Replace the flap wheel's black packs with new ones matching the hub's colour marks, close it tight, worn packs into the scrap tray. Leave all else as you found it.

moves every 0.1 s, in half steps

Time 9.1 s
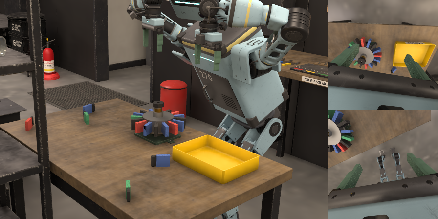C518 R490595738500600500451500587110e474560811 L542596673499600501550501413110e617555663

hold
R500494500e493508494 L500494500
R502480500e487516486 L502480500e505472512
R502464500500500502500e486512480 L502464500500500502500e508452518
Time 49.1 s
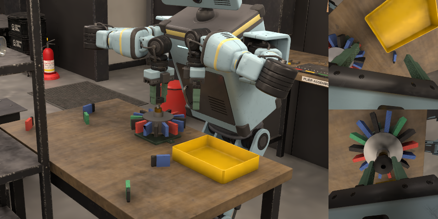C518 R498631671500600500578500563040e435579715 L529618627500600500494500400110e581580572

R486450507498510500500
R470472521500520500500
R443506539500534500500
R423538553500544500500
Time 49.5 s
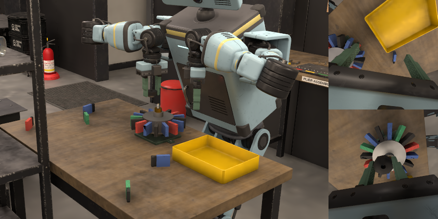C518 R489628677500600500588500547040e431576724 L529618626500600500494500400110e581580572

R412556563500552498500e468534620
R407562565502556500500e476534630
R407562565502556500500e488534631
R410562564500554500500e501534628
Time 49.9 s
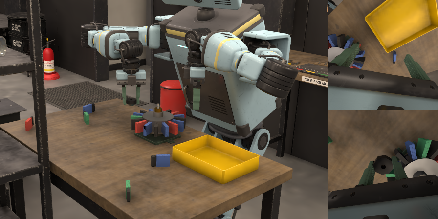C518 R469642692501600500600499507040e425584752 L529618627500600500494500400110e581580572

R411566560500552502500e509532620
R416568555500548502500e517528603
R443562539500534500500e515520565
R470550521500518500500e509516531
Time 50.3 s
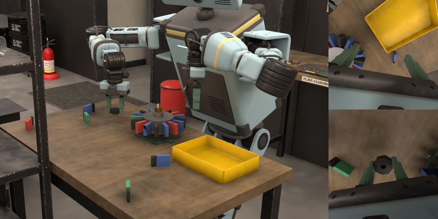C518 R453656702501600500597499476040e428590774 L529618627500600500494500400110e581580572

R488528507
R498508501500502502500
R500500500
hold
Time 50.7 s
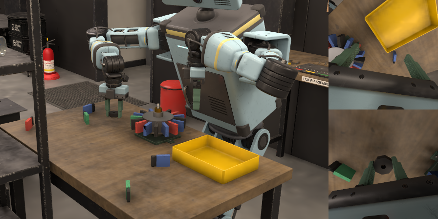C518 R452658703500600500597500474040e429592776 L529618627500600500494500400110e581580572

R500502498
R500516498
R502532500
R501532502
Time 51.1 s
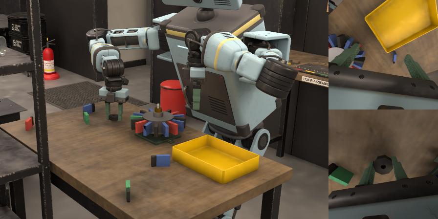C518 R453663703500600500597500474040e429593775 L529618627500600500494500400110e581580572

R500522502
R500516500
R500512498
R500506500
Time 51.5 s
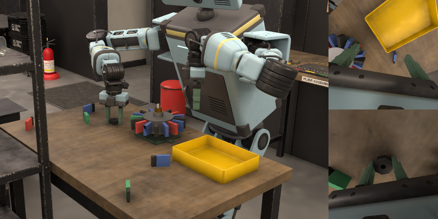C518 R453666703500600500597500474040e429595775 L529618627500600500494500400110e581580572

hold
hold
R500504500500500500518
hold
hold
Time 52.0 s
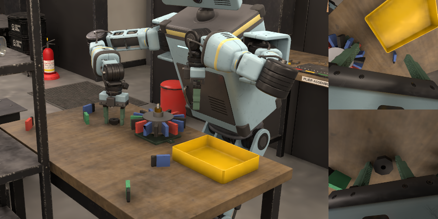C518 R453667703500600500597500474058e429595775 L529618627500600500494500400110e581580572

hold
R500484500
R500456500
R505434497500506500500
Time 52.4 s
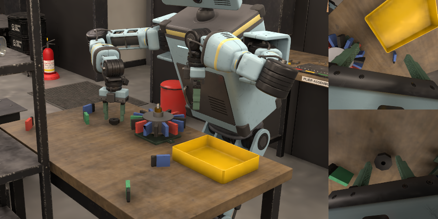C518 R453660703500600500596500474058e429594775 L529618627500600500494500400110e581580572

R515422489500514500500
R535424476500532500500
R558436459502556500500e483474428
R573448448502572499500e483476405
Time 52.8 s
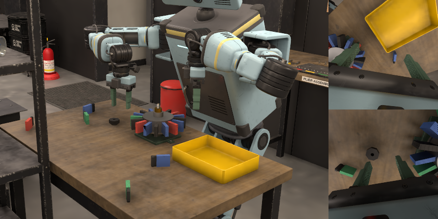C518 R462645696500600500583500445058e427588767 L529617627500600500494500400110e581580572

R578454443500578500500e490478392
R580458446500578500500e496480392
R580456446500578500500
R580458444500582500500
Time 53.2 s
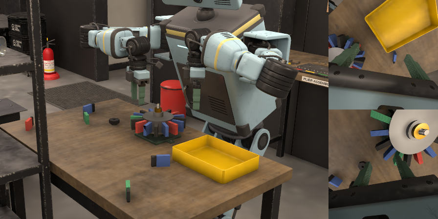C518 R480635684500600501538501408058e426583743 L529618627500600500494500400110e581580572

R581458442498582500500
R582460444498580500500
R572472452500570500500e535466410
R548498467500548498500
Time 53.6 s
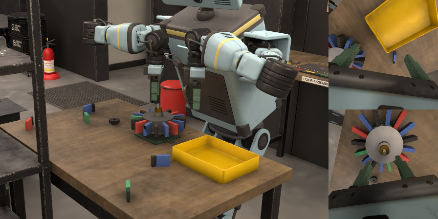C518 R496628672500600501485500401058e433576719 L529618627500600500494500400110e581580572

R523516483499526498500
R506512493498510500500
R500504498500502500500
R500500500
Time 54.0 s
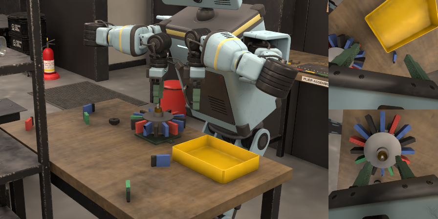C518 R498630671500600500477500403058e435576715 L529618627500600500494500400110e581580572

hold
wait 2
R500500502
hold
hold
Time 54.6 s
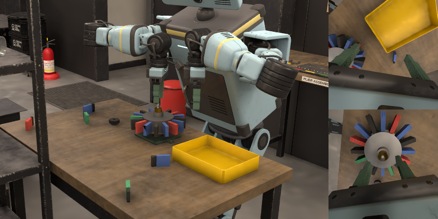C518 R498630671500600500477500403058e435576716 L529618627500600500494500400110e581580572

R500508502
R500520502
R498538501
R500552500
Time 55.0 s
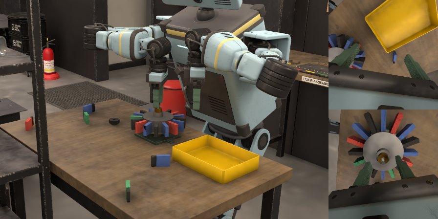C518 R497636672500600500477500403058e434579716 L529618627500600500494500400110e581580572

R500556500
R500552500
R500530500
R500508500
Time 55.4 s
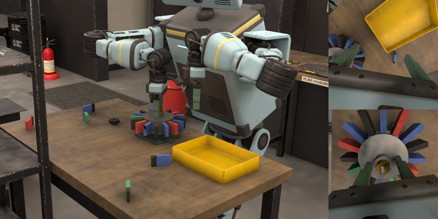C518 R498645672500600500477500403058e434586716 L529618627500600500494500400110e581580572

R500500500
R500500500500500500460
R500500500500500500460
R500500500500500500460
R500500500500500500460
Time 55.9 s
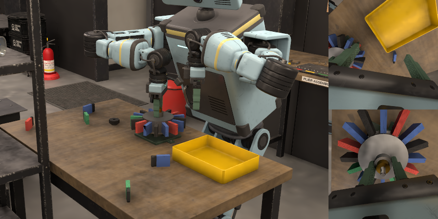C518 R498645672500600500477500403039e434586716 L529618627500600500494500400110e581580572

R500500500500500500490
R500500500500500500490
R500500500500500500490
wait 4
R500480500
R500460500
R500446500
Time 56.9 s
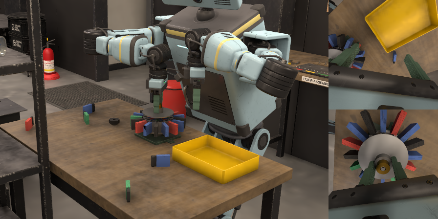C518 R498639672500600500477500403039e434583716 L529618627500600500494500400110e581580572

R500440500e499458504
R500438500e501456502
R498442500e501462504 L499502504500502500460
R487452501 L494512525500502500460
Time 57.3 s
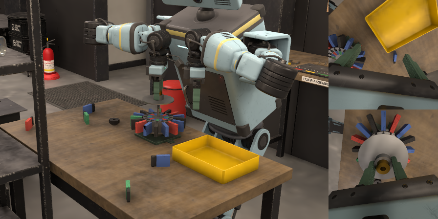C518 R497627672500600500478500403039e434575716 L529618628500600500493500400096e581580572

R471464501 L488522549500500500460
R448488503 L484530566500500500460e429504511
R429508503 L483532576500500500460e415502520
R415522503 L482534580502500500462
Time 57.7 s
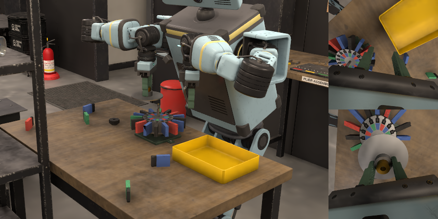C518 R484625672501600500478500403039e431574725 L526625642500600500493500400038e566581575

R406530505 L482536580
R403534507 L483534578
R402534504 L483534578
R403534502 L483536578
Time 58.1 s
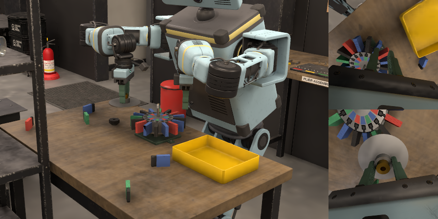C518 R463633673501600500477500403039e427581740 L522633660500600500493500400022e545585584

R404534505 L483538574
R404534505e496514542 L488542555
R404534503e498510534 L493542535
R404534503e499512529 L498526516
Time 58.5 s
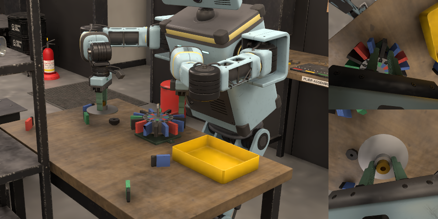C518 R441641674500600500478501403039e426585749 L520642670500600499493499400022e532590594

R404534503e499514520 L499508504
R404536505e500514515
R406536503500502500500e500514506
R411534502
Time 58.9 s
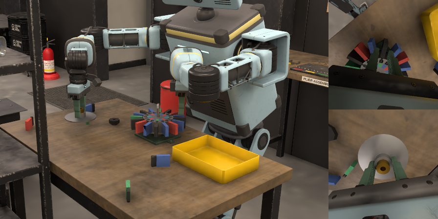C518 R420650676501600501477501403039e426588752 L519642670500600500493500400022e532591595

R423538503
R449534500
R475532500
R492518498
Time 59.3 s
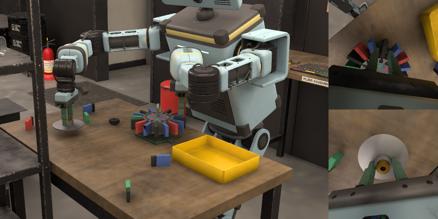C518 R410657676500600501477501403039e426592751 L519642670500600500493500400022e532591595

R498506500
hold
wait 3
R502496499
hold
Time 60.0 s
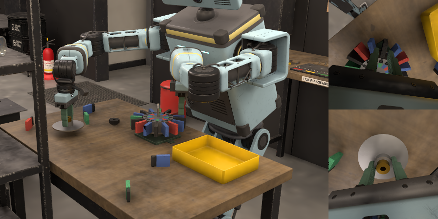C518 R410657676500600501477501403039e426592751 L519642670500600500493500400022e532591594

hold
hold
R500516500 L500510498
R500532500 L501520496
R500532500 L500528498
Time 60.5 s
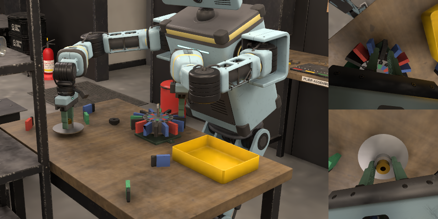C518 R410661676500600501477501403039e426594750 L519644670500600500493500400022e533593594

R500522500 L500532500
R500516500 L500534500
R500512500 L500532500
L500518500
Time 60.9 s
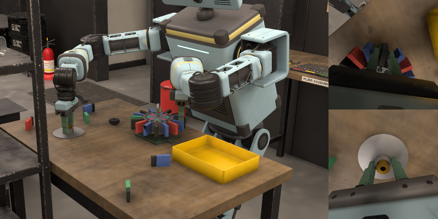C518 R410665676500600500477501403039e426596750 L519651670500600500493500400022e533597594

L500506500
hold
L500500500500500500478
hold
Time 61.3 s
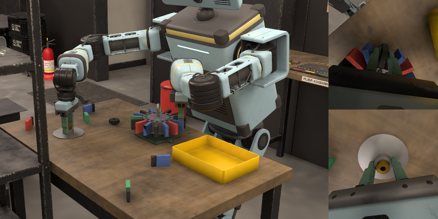C518 R410665676500600500477500403039e426596750 L519652670500600500493500400019e534598594

R500500500
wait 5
L501498502
hold
hold
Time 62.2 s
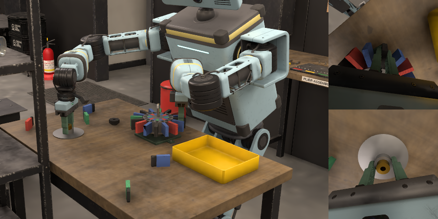C518 R410665676500600500477500403039e426596750 L519652670500600499493499400011e533598594

R500502500500500500519
hold
hold
hold
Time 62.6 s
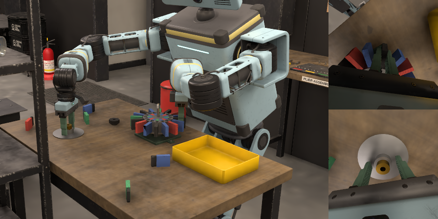C518 R410666676500600500477500403058e426596750 L519652670500600499493499400011e533598594

R501486502 L501486502
R501462502e497476505 L501466502
R501438502500502500500 L501446502
R505426505500506500500 L501436502501502502500
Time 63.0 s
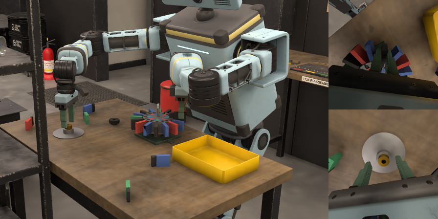C518 R410656676500600500476500403058e426592751 L519645670501600500493500400011e533594594

R511434521500520500476 L501430496501500502500e501452494
R521456547500542500500 L503432488501496502500e512452486
R532478570500562500500 L509454465500486500500e534470469
R537494581500576500500 L517490432498474500500e567492447
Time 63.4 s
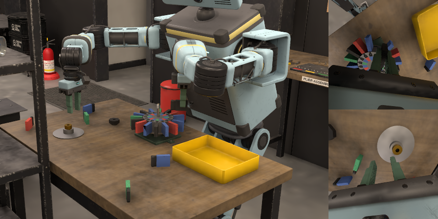C518 R416647688500600500443500418034e426587762 L521633664500600500500500400011e536586591

R541502584500582498500 L521512398498462500500e609506426
R541504582500582498500 L519520373500454500500e645512423
R534512568500568500500 L524520364500450500500
R522528545500542500500 L533522370499450498500
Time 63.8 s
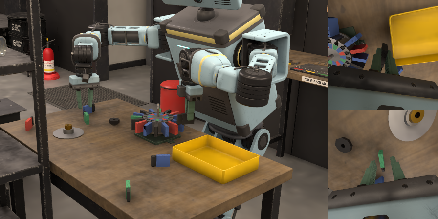C518 R424649704499600500409499460034e430588779 L526637637500600501535501406011e566588575

R511526523500522498500 L537522377498452500500
R504514507 L539524386498454500500
L532528407498462500500
L519536441498476500500
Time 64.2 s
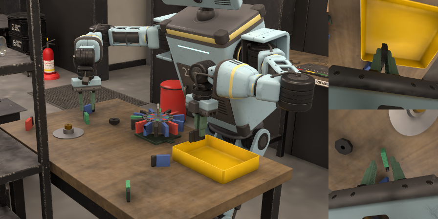C518 R425652705500600500406500465034e431589782 L533643615500600500562501422011e596590572

L507532471498488500500
L502514490
L500502498
hold
R500500500
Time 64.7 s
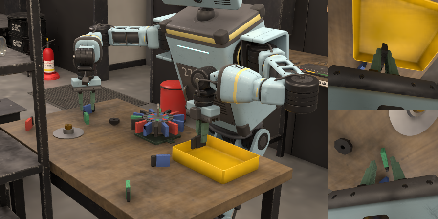C518 R425652706500600500406500465034e431589782 L534646613500600500565500424011e600591573

R498504501 L500510502
R495514503 L500528502
R496524501500498500500 L500546500e500512502
R498530500 L502554500
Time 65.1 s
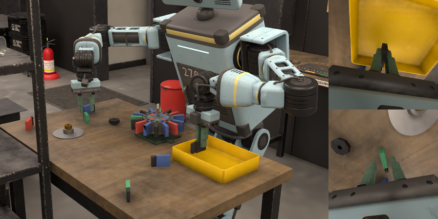C518 R424655706500600500407500464034e431590782 L534652613500600500565500424011e600593573

R498534500 L502548500
R500536500 L502536500
R500526500500500500466 L500522500
R500512500 L500516500
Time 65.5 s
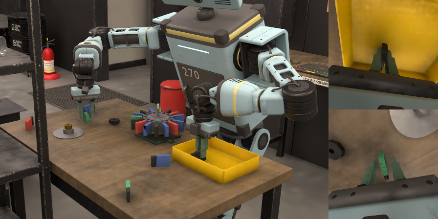C518 R424662706501600500407501464027e431592781 L534660613500600500565500424011e600597573

L500510500
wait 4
L500500500
hold
hold
hold
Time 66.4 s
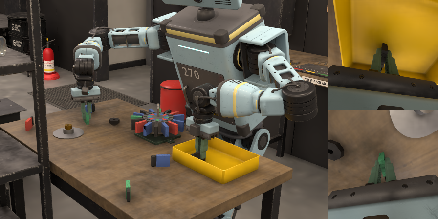C518 R424662706500600500407500464011e431592781 L534661613500600500565500424011e600597574

L500500500500500500511
hold
hold
hold
R500492500 L500492500
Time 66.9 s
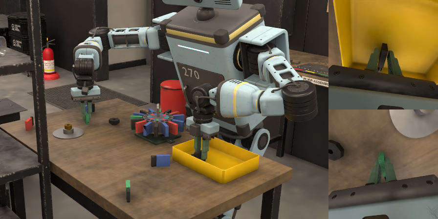C518 R424662706500600500407500464011e431592781 L534661613500600500565500424022e600597574

R500474502 L500470502
R500466502 L499448504
R502480500 L497432505500496500500
L484432516500490500500
